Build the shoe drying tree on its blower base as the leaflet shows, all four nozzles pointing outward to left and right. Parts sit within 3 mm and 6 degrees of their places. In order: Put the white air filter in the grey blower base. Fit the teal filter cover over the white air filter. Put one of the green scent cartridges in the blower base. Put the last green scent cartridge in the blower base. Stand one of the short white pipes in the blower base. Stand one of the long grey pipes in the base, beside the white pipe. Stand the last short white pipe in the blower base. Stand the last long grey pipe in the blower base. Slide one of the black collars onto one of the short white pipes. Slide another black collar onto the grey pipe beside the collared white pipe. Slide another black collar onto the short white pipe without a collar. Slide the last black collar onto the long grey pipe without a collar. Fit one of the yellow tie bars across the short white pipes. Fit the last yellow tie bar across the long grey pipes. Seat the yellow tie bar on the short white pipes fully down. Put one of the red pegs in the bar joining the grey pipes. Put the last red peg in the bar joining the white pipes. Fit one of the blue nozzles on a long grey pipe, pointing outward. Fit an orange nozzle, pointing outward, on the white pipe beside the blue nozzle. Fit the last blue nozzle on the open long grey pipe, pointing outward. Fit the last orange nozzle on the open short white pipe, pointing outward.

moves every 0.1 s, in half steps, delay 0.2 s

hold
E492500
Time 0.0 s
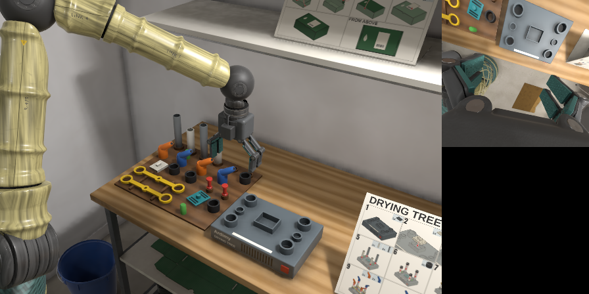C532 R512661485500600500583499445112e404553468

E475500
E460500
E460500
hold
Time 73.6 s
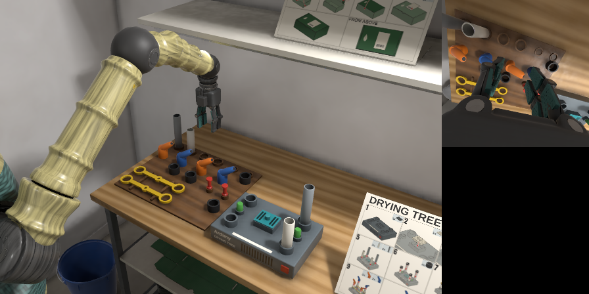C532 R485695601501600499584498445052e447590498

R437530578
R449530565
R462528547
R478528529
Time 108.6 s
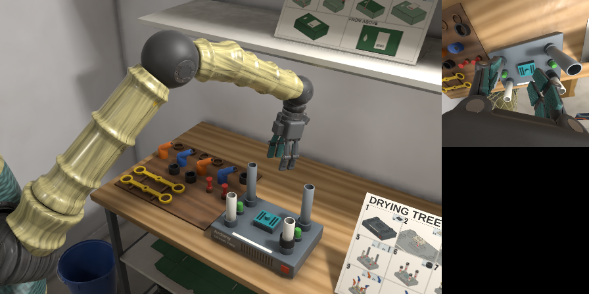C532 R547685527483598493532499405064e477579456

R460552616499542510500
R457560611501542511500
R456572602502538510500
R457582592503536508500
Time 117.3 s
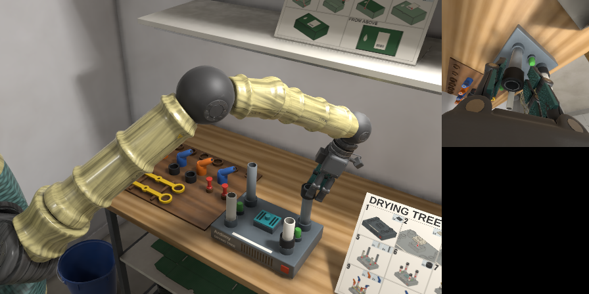C532 R573696495469595507477500403044e496591438

R498572499
R497560500
R497548500
R497530500
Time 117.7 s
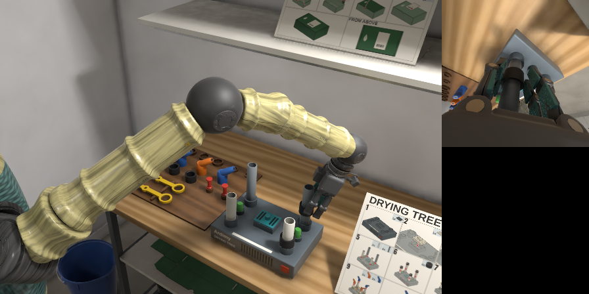C532 R573713494469595507477500403044e500598440

R498518499
R498506499
hold
hold
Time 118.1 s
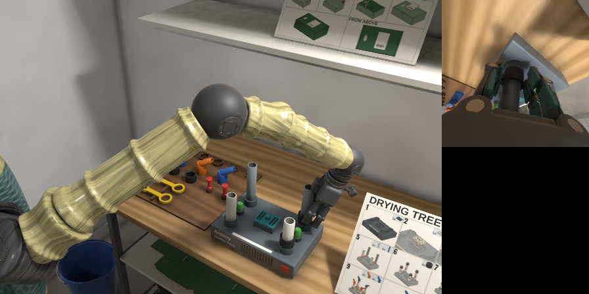C532 R573719494469595507477500403044e501600441

hold
hold
R500498500
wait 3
R497500500500500500520
hold
hold
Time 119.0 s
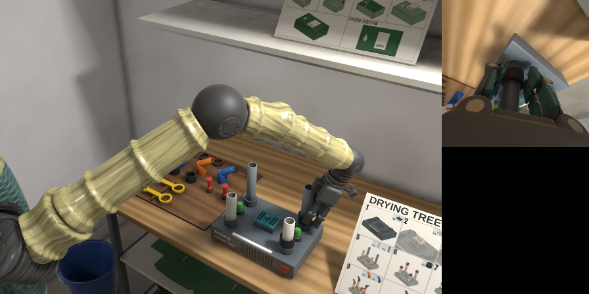C532 R573719494469595507477500403044e501600441

hold
hold
R499490502
R497480500
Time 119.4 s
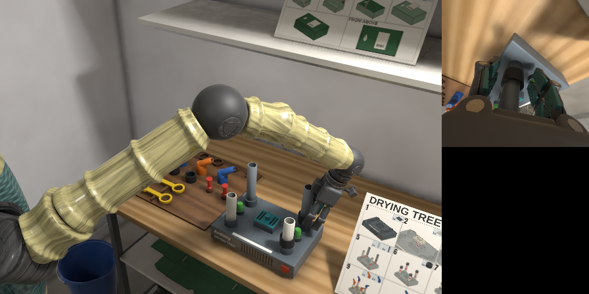C532 R573719494469595507477500403064e501600441

R497460500
R498436499
R500410500
R499392502
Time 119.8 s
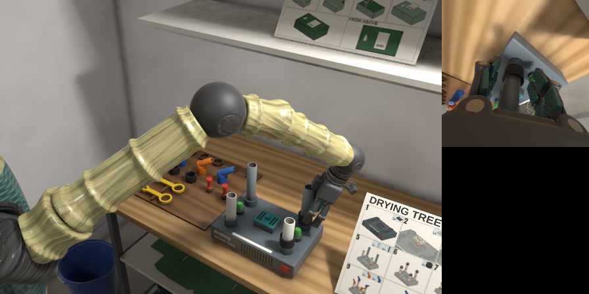C532 R573713494469595507477500403064e499596439

R496392502
R496400502
R488418508500496500500
R476434519498492499500
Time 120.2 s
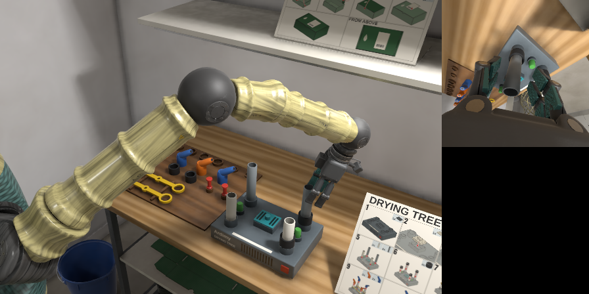C532 R572688494470595507477500403064e493587437

R452446537498488496500
R427452556500482494500
R407466570498476493500
R396480580498472490500e440456533
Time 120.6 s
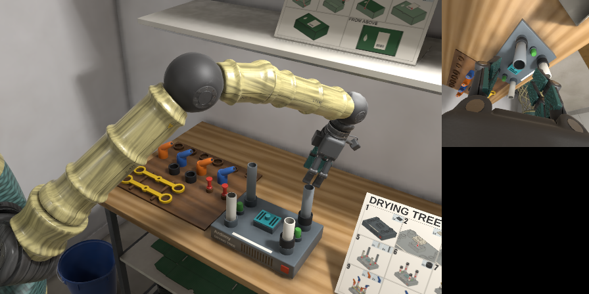C532 R565677500471596505484500401064e484578439

R394496583498472490500
R395504581501472490500
R394512583502472491500
R394518583502472491500
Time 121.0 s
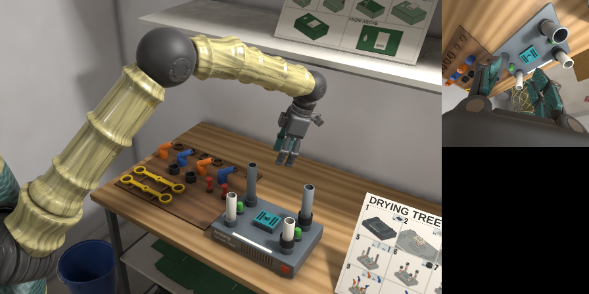C532 R543674517478598498504499400064e470570447

R396524580502472491500
R396530580502472491500
R398536578502472491500
R399542579504474493500
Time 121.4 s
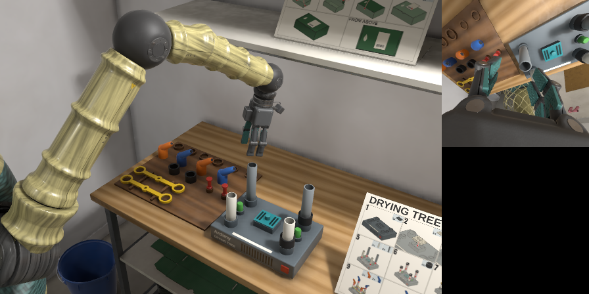C532 R521679535486599496525499403064e458566458

R402546576504474493500e464506548
R403554575504474493500
R405562573505474494500
R410568570505476494500
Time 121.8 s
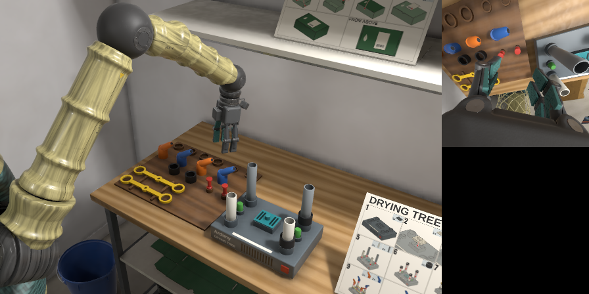C532 R499688552493600495545499411064e449567470

R417578565505478494500
R423586561505480494500
R437594548505484497500
R453594536504488498500
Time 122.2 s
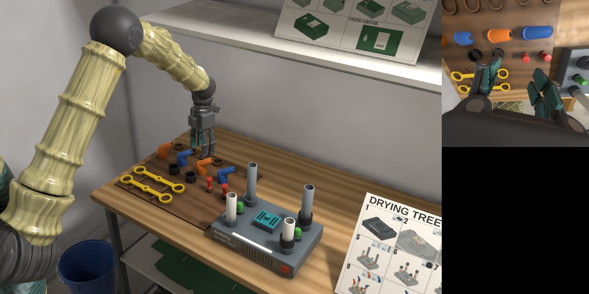C532 R480704567499600497560498420064e441574484

R472582520504492498500
R486568509
R496548502
R500532500
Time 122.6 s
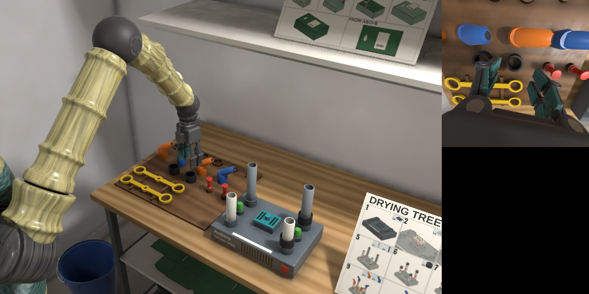C532 R471723574501600499566499425064e440582494

R502514501
R500504500
hold
hold
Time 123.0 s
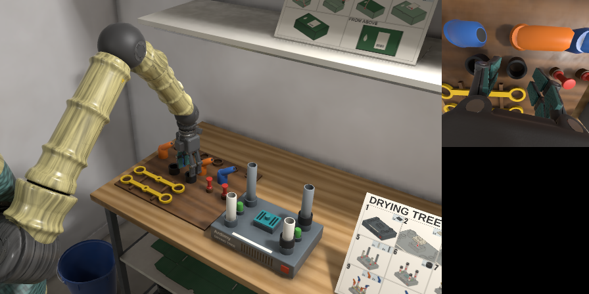C532 R471729574501600500566499425064e441585496

hold
hold
R501508498
R504520498500498500500
R504534498
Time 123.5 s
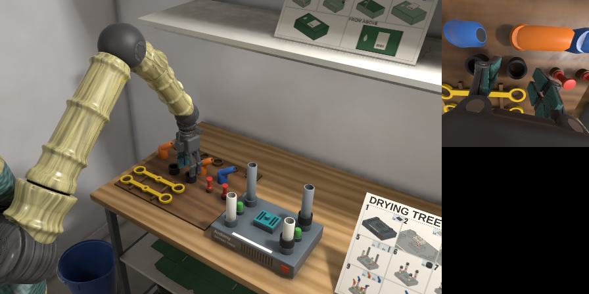C532 R471730574501600500566499425064e441585496

R503542500
R500534500
R498522499
R500510500
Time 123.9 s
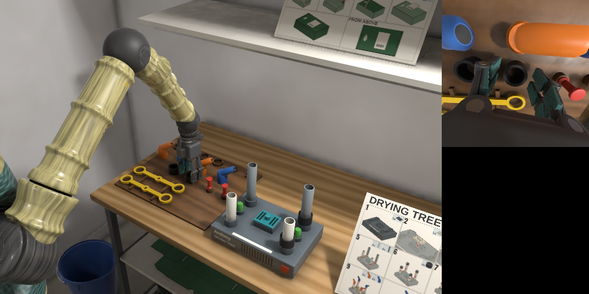C532 R472738574500600500567499426064e443590500

hold
hold
hold
R498498499
hold
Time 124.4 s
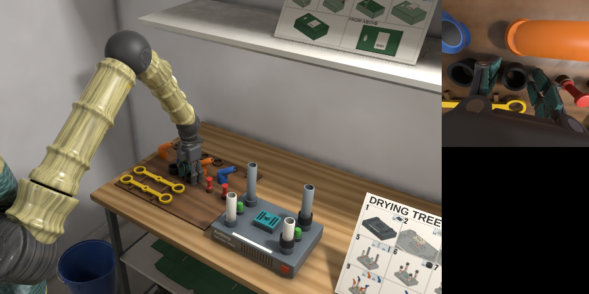C532 R472739574501600500567499426064e443591500

hold
hold
R500500500500500500474
hold
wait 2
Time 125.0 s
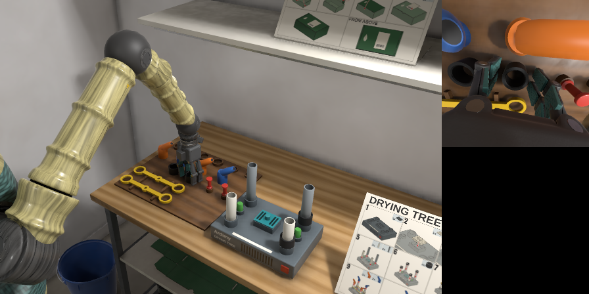C532 R472739574501600500567499426059e443591500

hold
hold
R500494500500500500494
R500484500
R500466497
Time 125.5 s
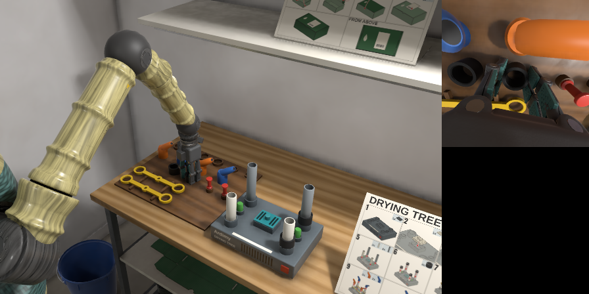C532 R472739574501600500567499426042e443590500

R502446494e495468475
R510432479e499454459
R522424456e506444441
R535420432e512438425
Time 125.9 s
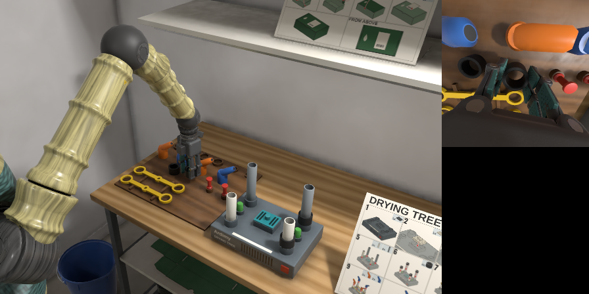C532 R473728572501600500567499426042e442583494

R545420415e517434414
R549424404498500499500e519438408
R552430400e519442405
R554438396e517450404
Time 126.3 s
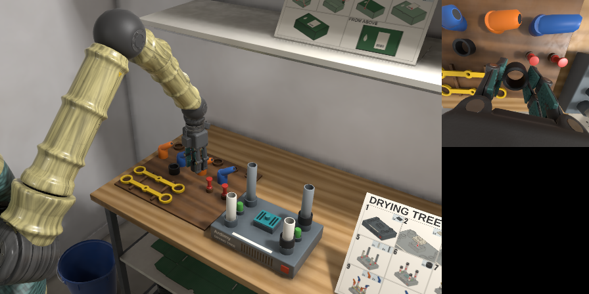C532 R482711554501600500567500426042e446569476

R556442393e517454401
R558446391e516460402
R559450390
R556458393
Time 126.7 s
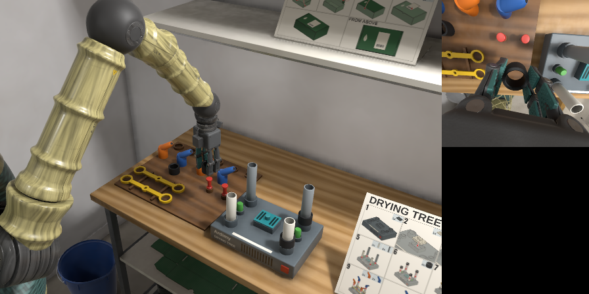C532 R494698531501600501567499426042e450559454

R552466397
R547476409
R541488422
R531500442
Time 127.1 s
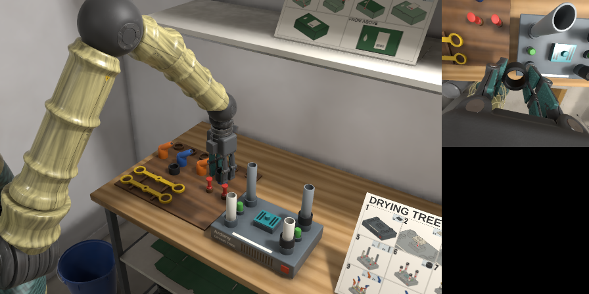C532 R505691509501600500567500426042e453554435

R519514463
R510522482
R505522494
R501516498
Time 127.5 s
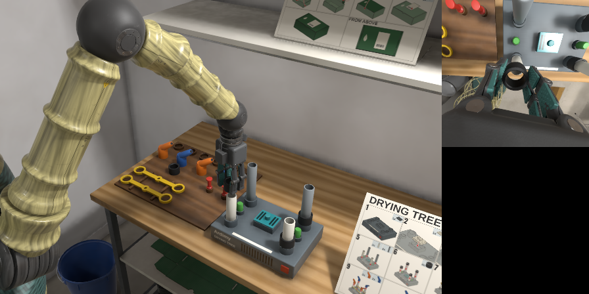C532 R510693500501600500567499426042e455554430

hold
hold
hold
hold
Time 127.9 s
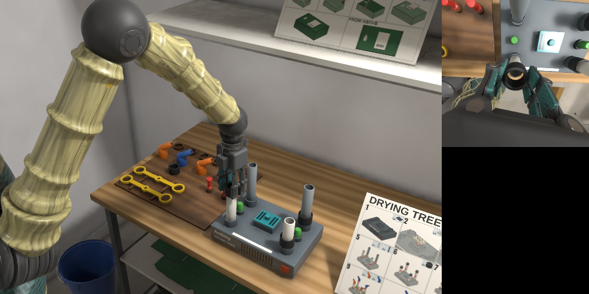C532 R510695500501600499567499426042e456555431

hold
R500502500
R498506499502500501500
R498508499
R498510499
R499510502
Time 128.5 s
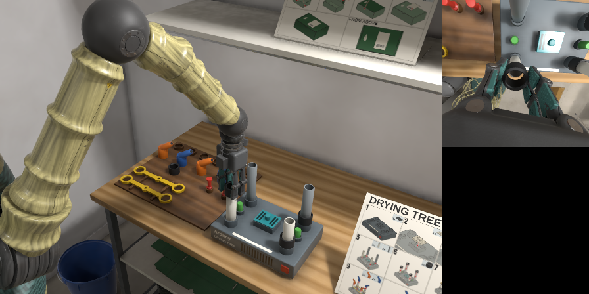C532 R510696500501600500567500426042e457556431

R499508502
R500508500
R498508499
R498506499
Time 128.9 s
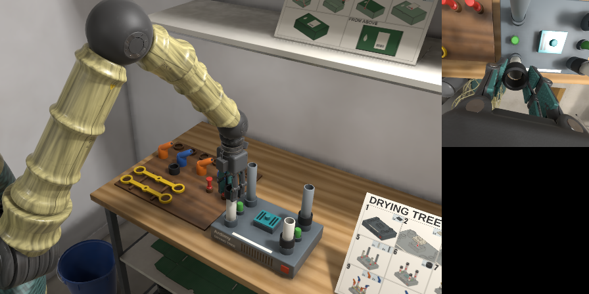C532 R510698500501600500567500426042e458556432

hold
R499500502
hold
hold
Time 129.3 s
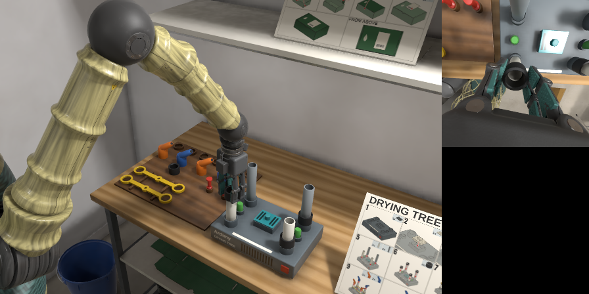C532 R510700500501600500567500426042e458557432

R500510500
R498526499
R498550499
R498568499e535528527
R500570500e536532529
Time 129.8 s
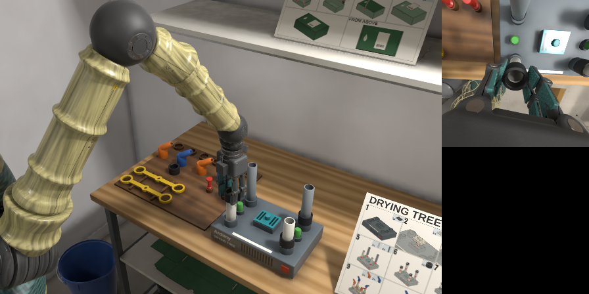C532 R510704500501600500567500426042e461559436

R500562500e529530531
R498544499500500500500e519522524
R497526500e511514518
R499510502e505506507
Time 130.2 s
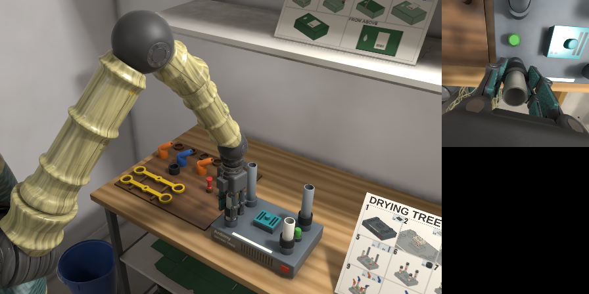C532 R510718500500600500567500426042e467565442

R500502500e502502501
Re502502501
hold
hold
